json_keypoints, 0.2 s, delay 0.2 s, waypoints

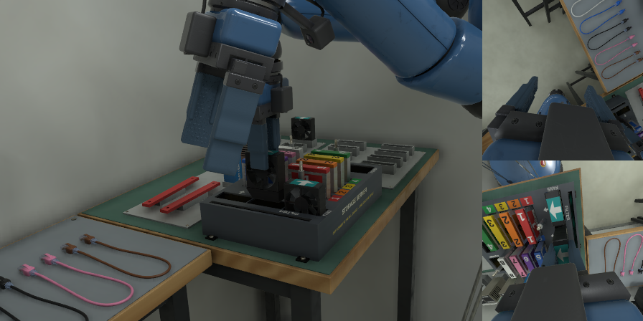R 427 227 132, 0 0 -100, 0 100 0, 24. L 322 503 236, 22 26 -94, 77 -64 0, 94. Base. Camera 48 850 352, 54 -79 -29, -84 -55 -7
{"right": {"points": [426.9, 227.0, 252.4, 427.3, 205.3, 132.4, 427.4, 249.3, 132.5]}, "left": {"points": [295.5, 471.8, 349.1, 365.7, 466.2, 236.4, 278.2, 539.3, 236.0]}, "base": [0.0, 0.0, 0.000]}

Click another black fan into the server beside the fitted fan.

{"right": {"points": [426.1, 226.3, 240.6, 426.5, 216.7, 120.5, 426.6, 236.7, 120.6]}, "left": {"points": [294.5, 472.7, 349.0, 364.5, 465.9, 236.3, 278.0, 540.2, 235.7]}, "base": [-0.3, 0.3, 0.000]}
